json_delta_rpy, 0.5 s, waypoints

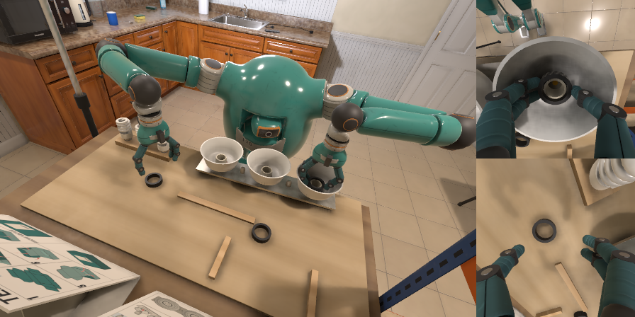R 426 -267 971, 0 1 -100, -89 46 0, 90, tips 0 -58 146, 12 49 147, -12 48 147. L 327 219 962, -1 1 -100, 18 98 1, 45, tips 0 32 145, 12 -31 146, -12 -30 146. Base. Camera 878 64 1462, -74 -14 -65, -26 96 9

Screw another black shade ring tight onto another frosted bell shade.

{"right": {"position": {"x": 15.9, "y": -21.8, "z": -26.7}, "rotation": {"roll": 0.0, "pitch": -0.2, "yaw": 2.6}, "grip": 0.53, "thumb": {"thumb_x": 0.0, "thumb_y": 12.3, "thumb_z": 0.0}, "index": {"index_x": 0.0, "index_y": -9.9, "index_z": 0.0}, "middle": {"middle_x": 0.0, "middle_y": -7.4, "middle_z": 0.0}}, "left": {"position": {"x": 0.1, "y": 0.0, "z": -2.1}, "rotation": {"roll": 0.3, "pitch": 0.0, "yaw": 0.0}, "grip": 0.24, "thumb": {"thumb_x": 0.0, "thumb_y": -21.4, "thumb_z": -6.1}, "index": {"index_x": 0.0, "index_y": 17.1, "index_z": -3.8}, "middle": {"middle_x": 0.0, "middle_y": 15.0, "middle_z": -3.4}}, "base": {"forward": -0.1, "left": 0.0, "turn_left": 0.0}}
